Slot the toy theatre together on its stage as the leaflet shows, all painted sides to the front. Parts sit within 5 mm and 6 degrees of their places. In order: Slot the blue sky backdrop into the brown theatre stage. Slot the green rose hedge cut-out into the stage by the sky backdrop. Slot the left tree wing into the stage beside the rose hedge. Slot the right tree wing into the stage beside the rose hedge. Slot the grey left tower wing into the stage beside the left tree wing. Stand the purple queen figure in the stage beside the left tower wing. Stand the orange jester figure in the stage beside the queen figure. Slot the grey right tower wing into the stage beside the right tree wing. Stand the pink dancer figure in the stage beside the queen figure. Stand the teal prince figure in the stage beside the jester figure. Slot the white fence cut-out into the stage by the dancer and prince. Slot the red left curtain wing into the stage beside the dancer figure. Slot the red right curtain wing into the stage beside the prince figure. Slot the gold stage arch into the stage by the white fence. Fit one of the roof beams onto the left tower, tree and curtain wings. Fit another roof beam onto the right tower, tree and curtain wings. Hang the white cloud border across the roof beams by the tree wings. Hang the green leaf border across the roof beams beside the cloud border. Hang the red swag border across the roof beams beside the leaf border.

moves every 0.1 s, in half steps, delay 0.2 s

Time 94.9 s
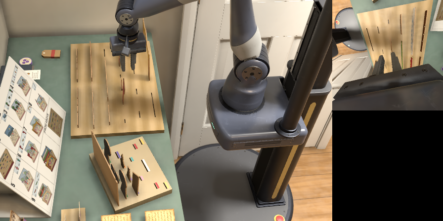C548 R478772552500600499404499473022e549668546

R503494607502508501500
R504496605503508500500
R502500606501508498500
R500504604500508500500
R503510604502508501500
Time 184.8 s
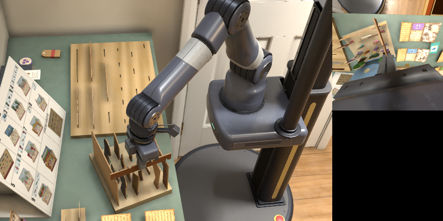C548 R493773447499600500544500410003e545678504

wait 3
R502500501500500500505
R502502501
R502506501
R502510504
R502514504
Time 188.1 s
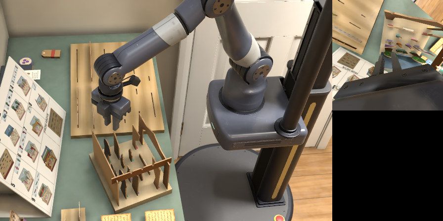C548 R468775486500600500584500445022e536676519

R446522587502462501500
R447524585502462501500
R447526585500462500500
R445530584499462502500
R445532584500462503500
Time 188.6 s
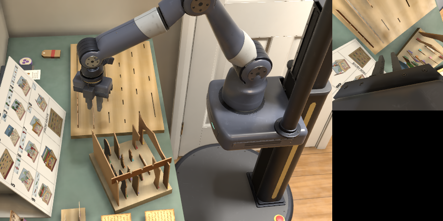C548 R452781509500600500598500479022e526681527

R447540585502464501500
R449548582500466500500
R459558566500478500500
R470564550
R484556528502498501500
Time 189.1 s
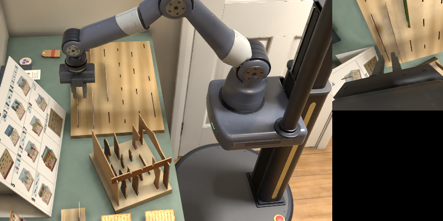C548 R436794532500600499599500513022e510694537

R497538508
R503518500
hold
hold
hold
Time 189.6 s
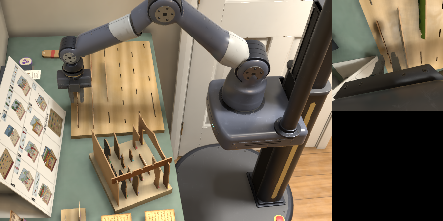C548 R434804536500600500599500514022e506700539

hold
hold
R503498500
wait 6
R500516500
R500532500
R500534500
R503528500
R503516500
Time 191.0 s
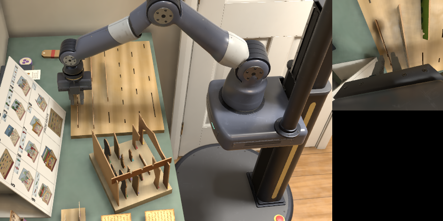C548 R434808536500600500599500513022e504703539

R502504501
hold
R502498501499500502478
hold
R502498501500500500500
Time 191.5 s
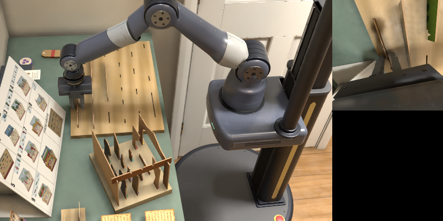C548 R434811536500600500599500513022e503704539

hold
hold
hold
R503486500
R503470500
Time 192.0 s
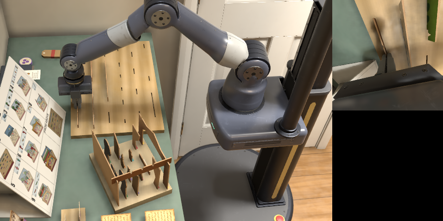C548 R434811536499600500599501514003e503704539

R508446493
R515428483500504500500
R527422470500514500500
R536428462500524500500
R538438459500532500500
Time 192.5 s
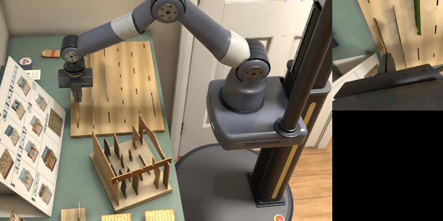C548 R437797532499600500600501509003e510694537

R536448457498536499500
R536454457498536499500
R536458457500536500500
R538460459500536500500
R535462459500536500500
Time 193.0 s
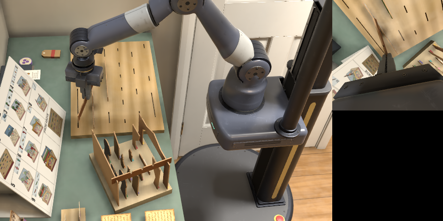C548 R447783520499600500597501476003e521684532

R535464459498536499500
R535464459498536499500
R535466459500536500500
R536468457500536500500
R535470459500536500500
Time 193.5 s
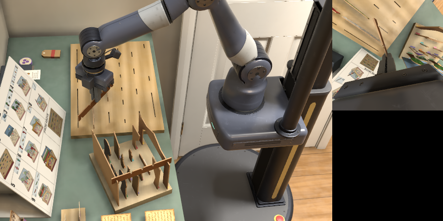C548 R457773508499600500583501445003e531677528

R535470459498536499500
R537474460498536499500
R537478460500536500500
R536484457500536500500
R536494457500534500500
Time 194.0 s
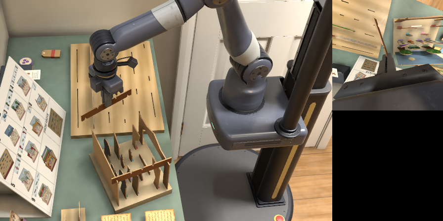C548 R467766497499600500560501420003e539673526

R533514462500522500500
R526532472498510499500
R515538486498504499500
R504532498
R500518503
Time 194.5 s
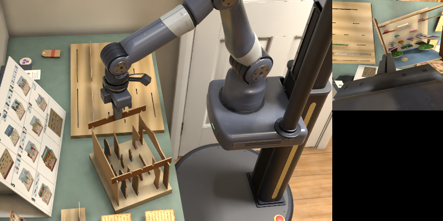C548 R474770488500600500544500410003e542673523

hold
hold
hold
hold
hold
R500500503
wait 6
R502500501500500500505
R500502503
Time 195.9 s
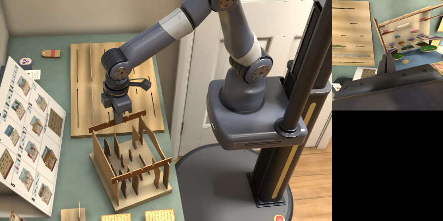C548 R474773488499600500544500410003e540673522

R500506503
R500510503
R502514501
R502518501
R503518502
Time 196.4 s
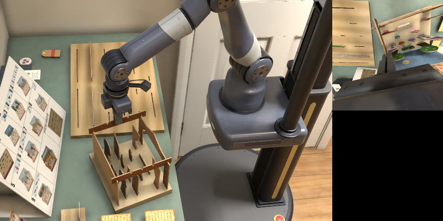C548 R474775488500600500544500410003e539674521

R503514502
R502508501
R502502501
hold
hold
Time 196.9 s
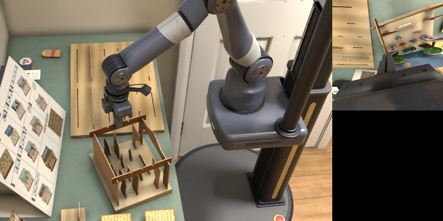C548 R474779488499600500544500410003e538675521

R502498501500502500513
hold
hold
R500494503
R498480506
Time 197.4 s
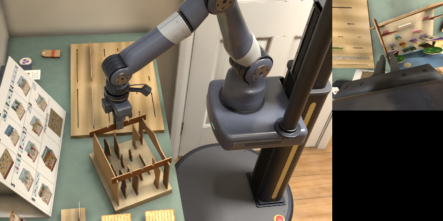C548 R474779488500600500544500410016e538675521

R496466512500498500506
R487464528500488500500
R479470542500478500500
R476482547500470500500
R477494545500464500500
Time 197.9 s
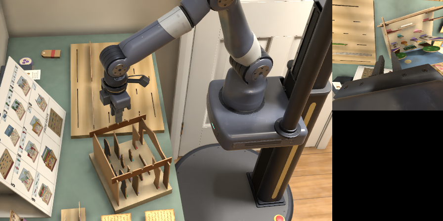C548 R471772494500600500551500414022e540673524

R477504545500462500500
R477508545500464500500
R477510545500464500500
R478510546500462500500
R478514546500462500500
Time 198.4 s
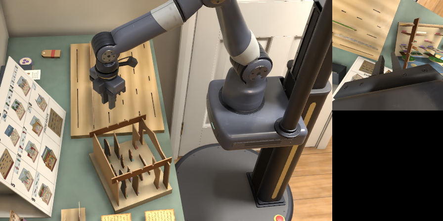C548 R464773506500600500577500436022e536675528

R480516545499464502500
R480516545500464503500
R478518546502462501500
R478520546500462500500
R478522546500462500500
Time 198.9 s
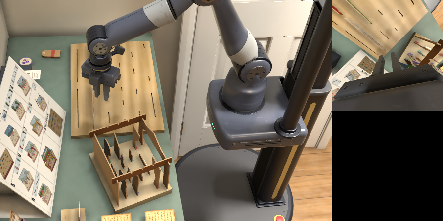C548 R458777518499600500595500467022e530677532

R480524545500462500500
R480528545500464500500
R478536546502464501500
R477544545502466501500
R481558539500478500500
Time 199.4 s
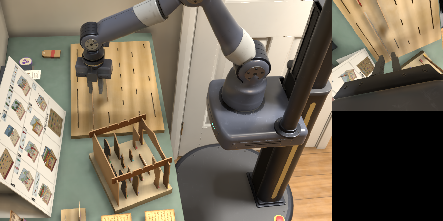C548 R451785530500600500600500502022e523682537

R486568529500488500500
R493558517
R498538506
R502518501
hold
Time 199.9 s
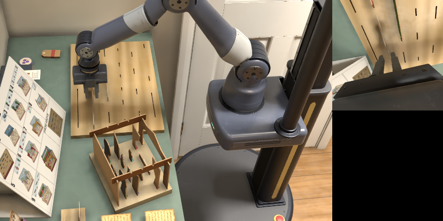C548 R447799537500600500599500514022e515689539

hold
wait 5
R502518501
R503538502
R503544502
R502534501499500502500
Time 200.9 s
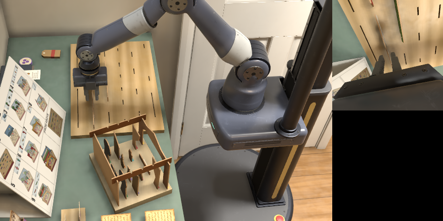C548 R447802537500600500599500514022e513691539

R503520500
hold
hold
R502498501500500500478
hold
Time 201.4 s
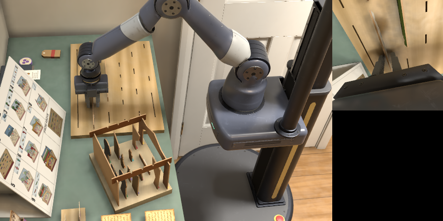C548 R448810537499600500599501514022e510694539

hold
hold
hold
hold
R502484501
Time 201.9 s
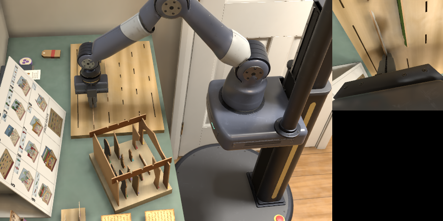C548 R448810537499600500599501514002e510694539

R501466498
R504442491500502500500
R510426480500506500500
R516420465500522500500
R522424449500540500500
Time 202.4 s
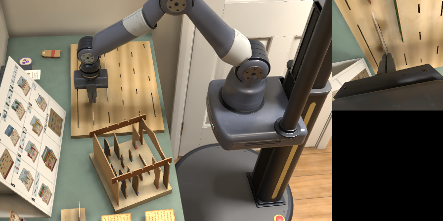C548 R448801535499600500599501512002e513691539

R524434443500556500500
R523446445500566500500
R522456447498570499500
R522460447498568499500
R522462447500568500500
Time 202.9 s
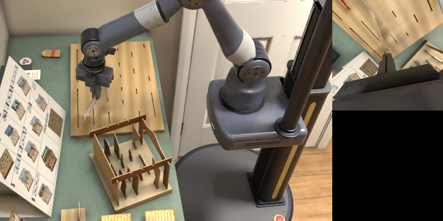C548 R454783522499600500594501466002e525681533

R522464447500570500500
R521468448500570500500
R522470447498570499500
R520470445497568500500
R522470447499570502500
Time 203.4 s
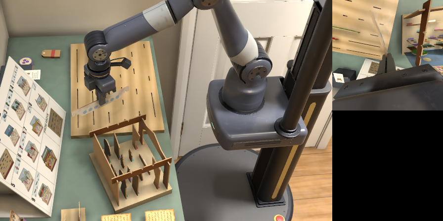C548 R460773505500600500549500413002e533676527

R522472447500570500500
R522474447500570500500
R522476447498570499500
R522476447498570499500
R521480448500570500500
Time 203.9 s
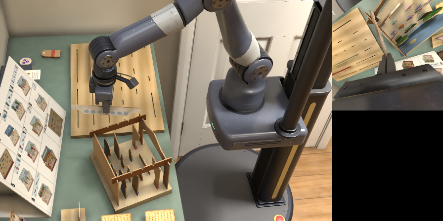C548 R465767492499600500492500400002e537675523

R521482448500570500500
R522486447499570502500
R522490447499568502500
R523498445498566499500
R524510443498562499500
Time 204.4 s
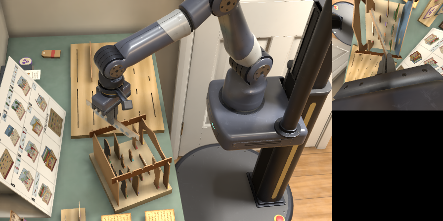C548 R471762477499600500433499426002e540675518

R522534454500540500500
R515550469500516500500
R509550484
R502536497499502502500
R502518501
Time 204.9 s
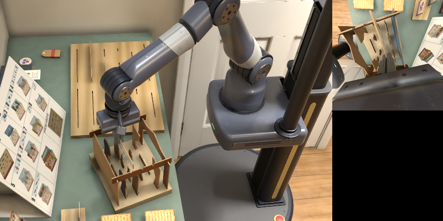C548 R476770464500600500410500456002e539677511

hold
R500498503
R500498503
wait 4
R502500501500500500505
R502504501
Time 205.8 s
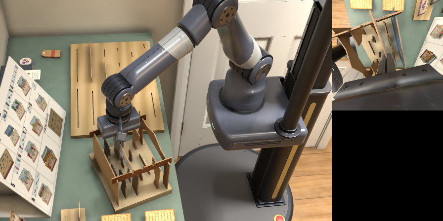C548 R477774464499600500410499456002e538678510

R502508501
R502510501
R502512501
R502516504
R502516504
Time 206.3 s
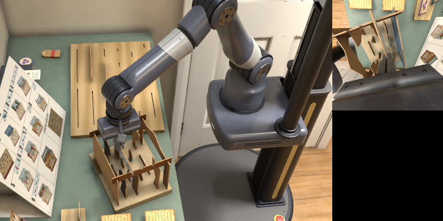C548 R477776464499600500410499456002e537679509

R500512503
R502506501
hold
hold
hold
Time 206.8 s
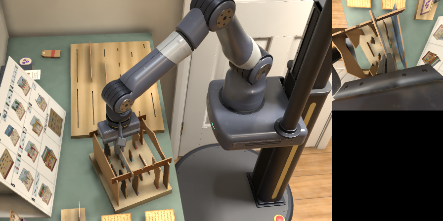C548 R477779464499600500410499456002e536680509

R502498501500500500514
hold
R500496503
R500494503
R500480507
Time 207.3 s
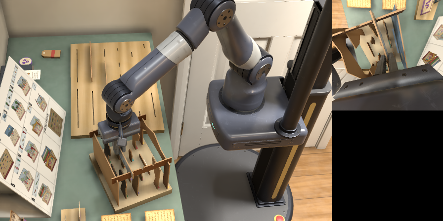C548 R477779464499600500410499456016e536680509

R499464514500500500506
R495454541
R491454570498502499500
R486468594498506499500
R482484606500510500500
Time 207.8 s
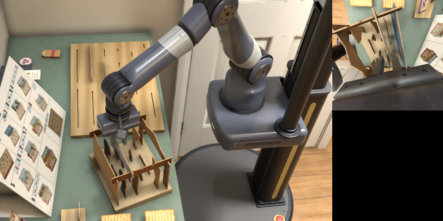C548 R476771470499600500410499456022e539676515

R483500607500510500500
R483508607500510500500
R483514607502512501500
R483516607502512501500
R482518609500510500500
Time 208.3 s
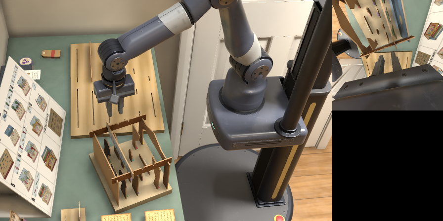C548 R470770498500600499407499464022e540672527

R483520607500510500500
R482522606502510501500
R483524604503510500500
R482526606501512498500
R483528604500512500500
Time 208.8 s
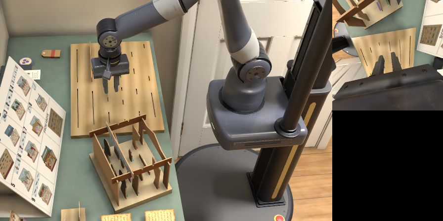C548 R465775527499600499403499474022e536673537

R484530603502510501500
R484534600502510501500
R483542597502508501500
R485550591500506500500
R488558573
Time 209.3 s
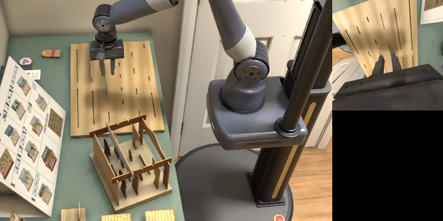C548 R460783552499600499401499483022e530677546

R494562552
R498552526
R500536507
R502518501
R501504498
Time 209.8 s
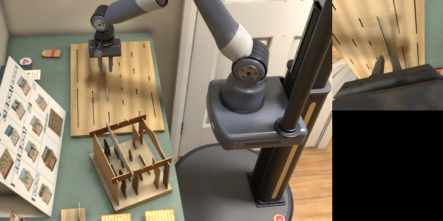C548 R457798570500600499401500486022e520686555

hold
hold
hold
hold
hold
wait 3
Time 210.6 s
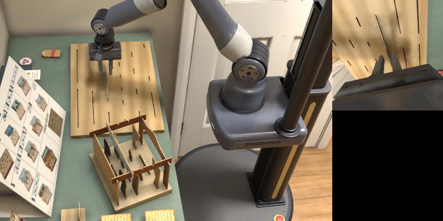C548 R457801570500600500401500486022e519687556

hold
hold
R503518500
R502538501502500501500
R502542501
R502536501
R502520501
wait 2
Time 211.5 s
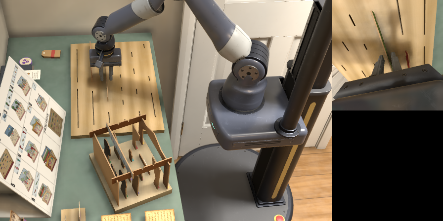C548 R457809570499600500401499486022e515691556

R501498498500500500478
hold
hold
hold
hold
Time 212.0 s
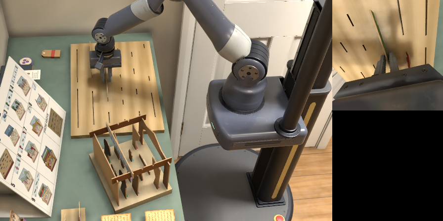C548 R457810570499600500401499486009e515691556

hold
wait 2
R502486501
R502468497
R507444483500498500500
R513428465500492500500
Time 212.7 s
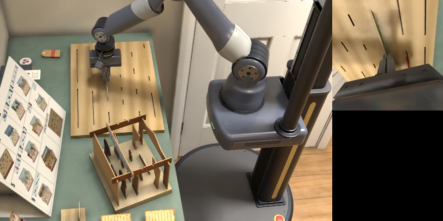C548 R457808570499600500401499486002e515691556

R521430448500472500500
R525438436500452500500
R526450435498440499500
R525458436498432499500
R524464438500430500500
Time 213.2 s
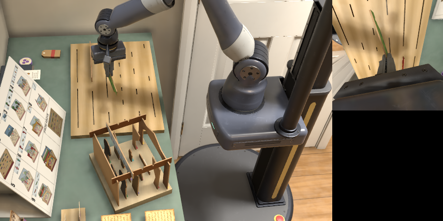C548 R462790555499600500411499455002e528678548

R524468441500430500500
R525468439500430500500
R525470439498430499500
R525470439498430499500
R524472441500430500500
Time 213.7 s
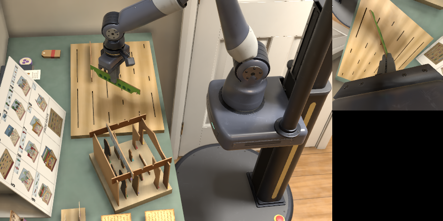C548 R469781538499600500458500409002e537673540

R525474439500430500500
R525476439500430500500
R524474441500430500500
R524474441498430499500
R522476439498430499500
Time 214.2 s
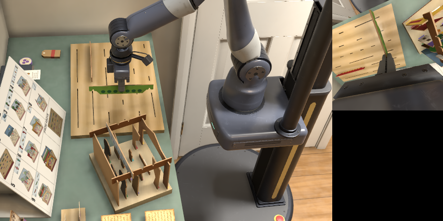C548 R475775523499600500517500401002e544670536

R521478438500430500500
R519478437500430500500
R516478437500430500500
R514480438500430500500
R511482438498432499500
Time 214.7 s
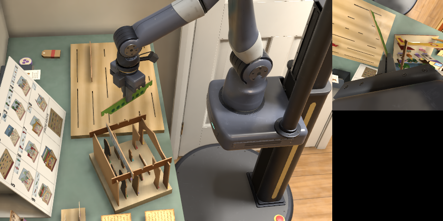C548 R480769506499600500575501433002e550668531

R509482437498432499500
R508484436500430500500
R506488435500430500500
R505492436500430500500
R504496431498432499500
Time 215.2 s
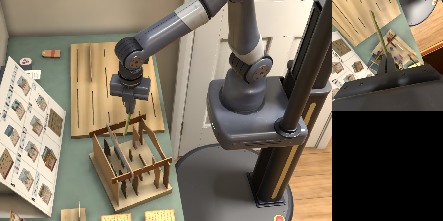C548 R483764488499600500600501493002e550668526

R505506426498438499500
R502526437499460502500
R501544451499482502500
R502544474
R503536492
